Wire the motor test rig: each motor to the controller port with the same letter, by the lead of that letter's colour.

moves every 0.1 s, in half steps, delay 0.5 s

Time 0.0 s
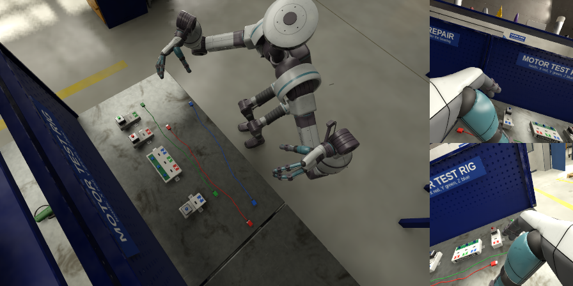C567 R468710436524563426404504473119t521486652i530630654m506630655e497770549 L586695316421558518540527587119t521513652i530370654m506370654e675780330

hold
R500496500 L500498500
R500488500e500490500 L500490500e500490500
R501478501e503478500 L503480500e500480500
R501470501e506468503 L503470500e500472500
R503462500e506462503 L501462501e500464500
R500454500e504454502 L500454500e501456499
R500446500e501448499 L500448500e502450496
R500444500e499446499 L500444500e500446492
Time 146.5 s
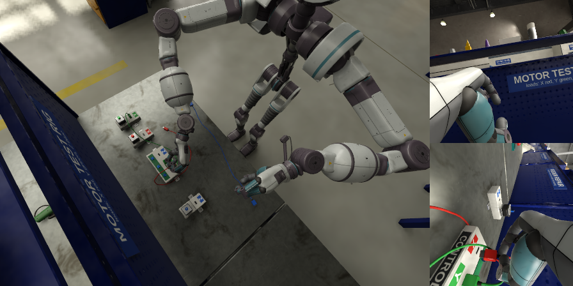C567 R465751319430556456550496414000t521546633i528563636m508554584e462669463 L536674284425565487546565560018t524468633i525415635m509445592e703673313

hold
hold
R502506501499500502500
Rm500500499
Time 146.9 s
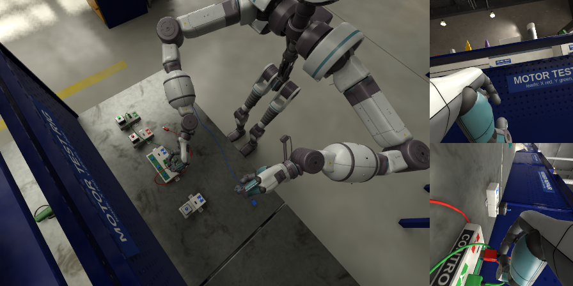C567 R465752319425543450551488415000t521546633i528563636m508554584e463684470 L536674284425565487546565560018t524468633i525415635m509445592e703673313

R500500500
Rm500500498
hold
R501500496
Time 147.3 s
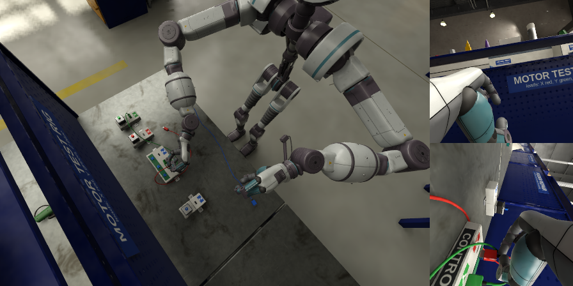C567 R464752319424539448551485415000t521546633i528563636m508554586e464689472 L536674284425565487546565560018t524468633i525415635m509445592e703673313

R502502491
R503502490499500502500
R503502490
R502502491499500502500
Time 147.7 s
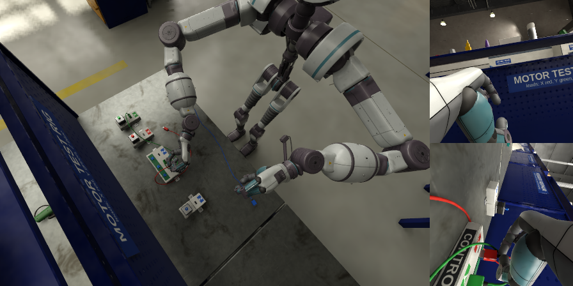C567 R464753319424538448551485415000t521546633i528563636m508554585e464690472 L536674284425565487546565560018t524468633i525415635m509445592e703673313

R501500496
hold
hold
hold
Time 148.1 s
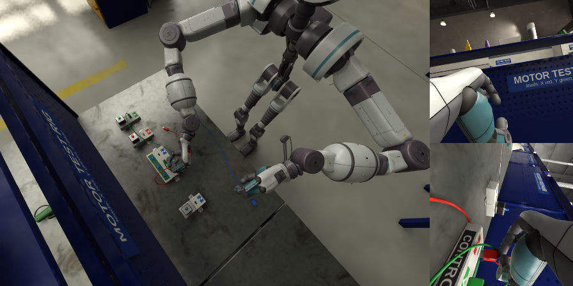C567 R465753318423537447551485415000t521546633i528563636m509554584e465690471 L536674284425565487546565560018t524468633i525415635m509445592e703673313

R498504499499502502500
R498506499
R497508497499500502500
R495506493497500500500
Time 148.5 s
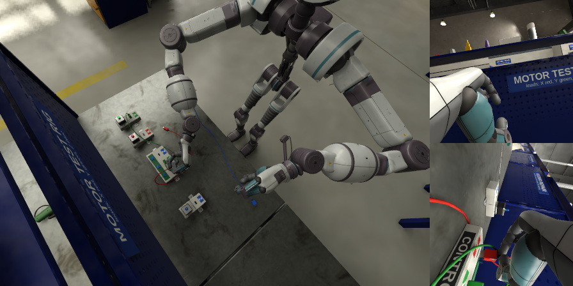C567 R465753317423536447551485415000t521546633i528563636m509554584e465691470 L536674284425565487546565560018t524468633i525415635m509445592e703673313

R498506496497500497500
R500506500494500495500
R499506504492500494500
R498508506492500494500
hold
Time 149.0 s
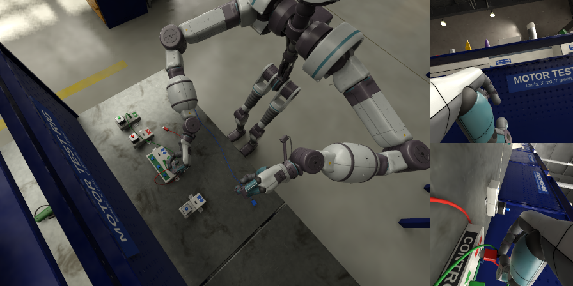C567 R464754317422535447551485415000t521546633i528563636m509554584e466693470 L536674284425565487546565560018t524468633i525415635m509445592e703673313

Rm500500501
hold
Rm500500502
Rm500500502
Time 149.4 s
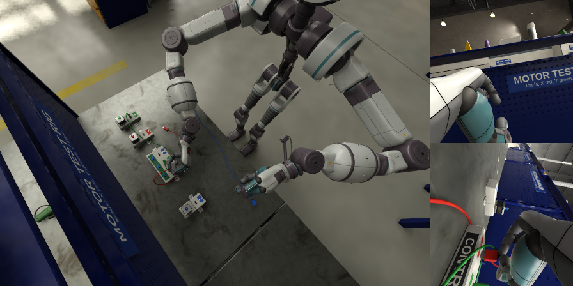C567 R464755316424536446550479416000t521546633i528563636m509554584e467697472 L536674284425565487546565560018t524468633i525415635m509445592e703673313

R500506503497498500500m500500502
R500508503494496501500m500500502
R500510503m500500502
R500510500
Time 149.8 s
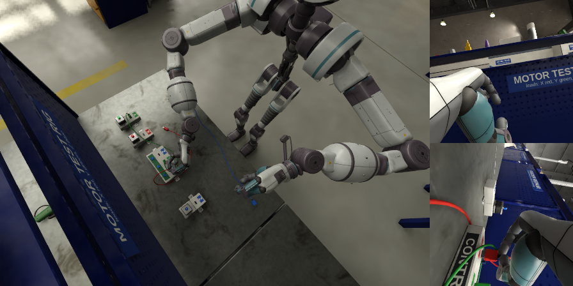C567 R464755317424536446550477416000t521546633i528563636m508554585e467698473 L536674284425565487546565560018t524468633i525415635m509445592e703673313

R500514500m500500501
R500516500498500499500
R499520502e504512501
R499520502498500499500i501495497e504512501
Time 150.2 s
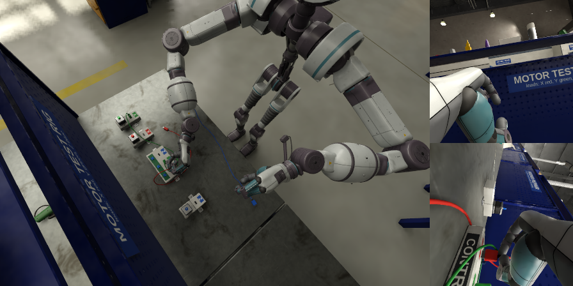C567 R464755317425534444551476417000t521546633i528563636m509554587e468700474 L536674284425565487546565560018t524468633i525415635m509445592e703673313

R499522502498500499500e506514502
R500524503
R499522504
hold
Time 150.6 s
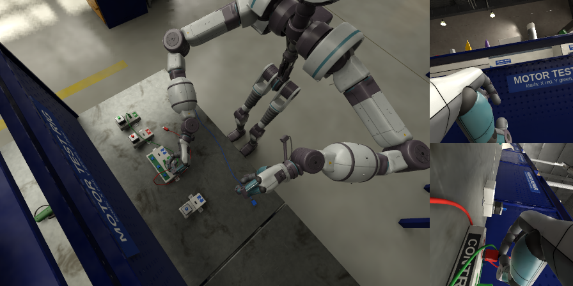C567 R464755317425534443551475418000t521546633i528563636m509554588e468701474 L537674284425565487546565560018t524468633i525415635m509445592e703673313

hold
R497510500500500500500
R497504500498500499500
R497498500
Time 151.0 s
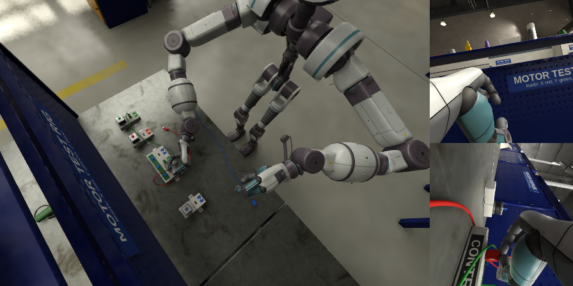C567 R465757317425533443551473418000t521546633i528564636m509554589e469703474 L537674284425565487546565560018t524468633i525415635m509445592e703673313

R499494502
hold
hold
hold
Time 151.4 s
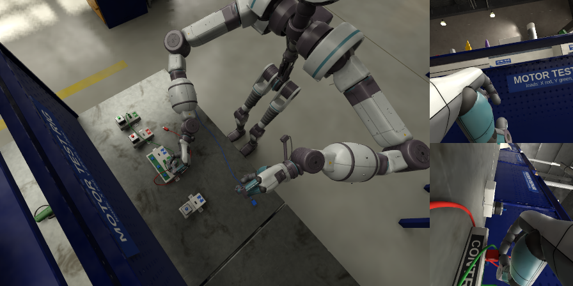C567 R464757317425533442551473418000t521546633i528564636m509554589e469703474 L537674284425565487546565560018t524468633i525415635m509445592e703673313

hold
hold
Rt503504498i501497498
Rt502499499i499503499m500500502
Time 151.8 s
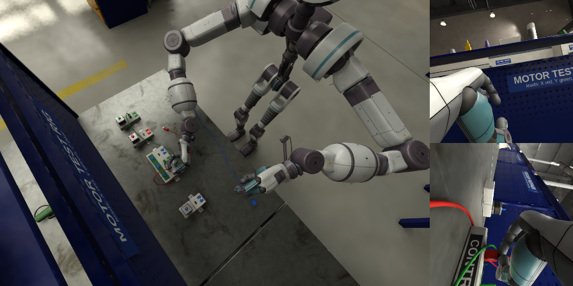C567 R464756317425533442551472418000t522546634i529563635m509554589e469703475 L536674284425565487546565560018t524468633i525415635m509445592e703673313

Rt502491501i498515500m500500503
Rt502487500i497521500m500500504
Rt501488501i498518501
Rt500493500i498512500
R500502500t500498499i499504500
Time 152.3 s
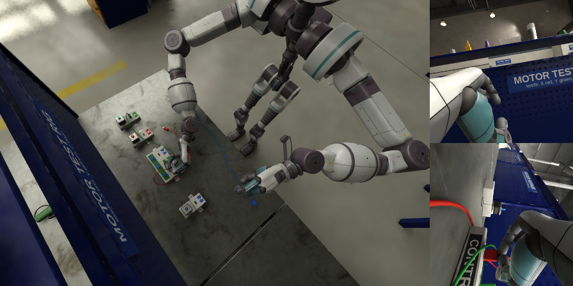C567 R464756317425533442551472418000t522545634i529563635m509554589e469703475 L536674284425565487546565560018t524468633i525415635m509445592e703673313

Rt500499499i499500500
R508498506
R536486529i500499500e492490519
R564470551498500499500e487484536 L495504506503500497500
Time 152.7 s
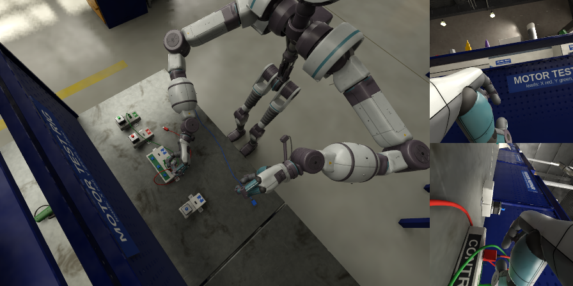C567 R464756317425533442551472418015t524533634i526583635m508554593e469703475 L536674284425565487546565560018t524468633i525415635m509445592e703673313

R568456565495502493500e485484550 L474518536513498490500e459548487
R553452571493506487500e488490560 L450534565525496482500e421578477
R522450572489508478500e490494569 L436544579530496475500
R494446565485510470500e493494576 L433540580530498473500
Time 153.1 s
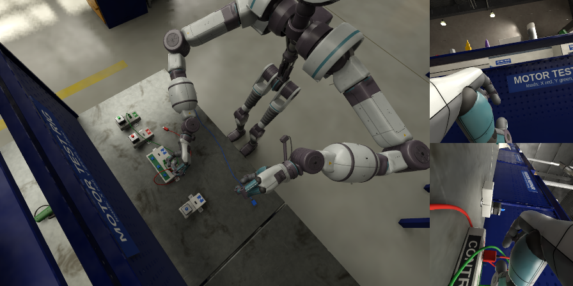C567 R466755318425533442551472418017t524532633i525585635m508554593e469703476 L536674284425565487546565560018t524468633i525415635m509445592e703673313

R478450559482512468500e497496574 L435542581530498473500
R472450554482512468500 L439542579530498473500
R469454552484512469500 L440544578529498474500
R465454549484512469500 L438544576529496474500
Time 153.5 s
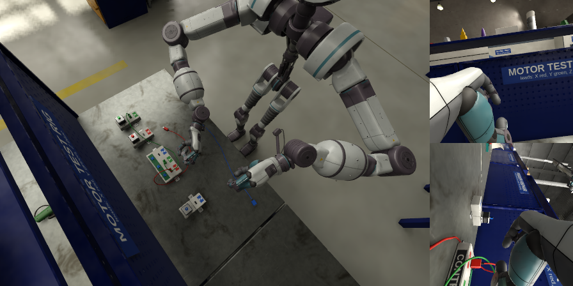C567 R479746332426536443546466418017t524532633i525585635m508554593e466700486 L530679293431572494550553568018t524468633i525415635m509445592e695682311

R465456549482512468500 L438546576526496477500
R463452550482510468500e503486564 L438548576524494480500e390530506
R462452554482510468500e503478564 L442554579521492484500e399532514
R459448557484512469500e506476566 L443556577517492485500e407536520
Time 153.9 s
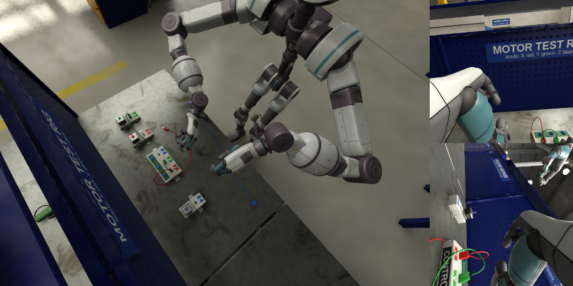C567 R473734346432548444527445421017t524532633i525585635m508554593e465698505 L516690313448585513558523579018t524468633i525415635m509445592e664697305

R458446561484512469500e508474570 L447560575512490492500e416542527
R456440564484512469500e508468573 L448562574509488495500e424544531
R452438569484512469500e511462576 L450566575504486498500e431548537
R451436571483512471500e514458578 L451566574500484500500e435548543
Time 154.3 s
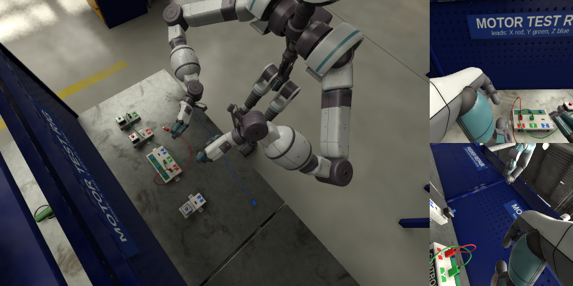C567 R467726356440555443509433426017t524532633i525585635m508554593e466697515 L505699328459587526556502583018t524468633i525415635m509445592e646703306

R449436572484510472500e518454579 L452570572497482503500e441552548
R451438574486510473500e520452578 L454574573496482505500e445554553
R448434574486510473500 L454574573495482506500e445554556
R451434574487510474500 L452572572494482508500e447552560
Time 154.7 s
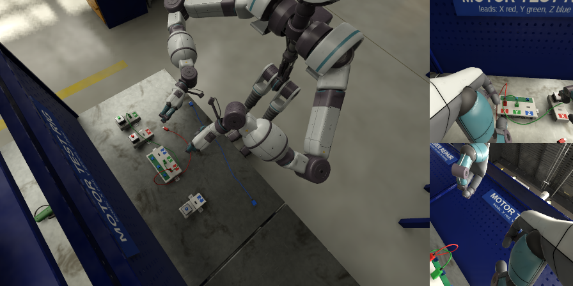C567 R458714369449562440485425435017t524532633i525585635m508554593e467690530 L493712344462587531549491587018t524468633i525415635m509445592e627711311

R451438574487510474500 L453576570495482506500e449550564
R448434574487510474500 L454576566495482506500e450546565
R448436574487508474500 L455582562495484506500e456544564
R450438575487508474500 L458586556496486505500e463542562
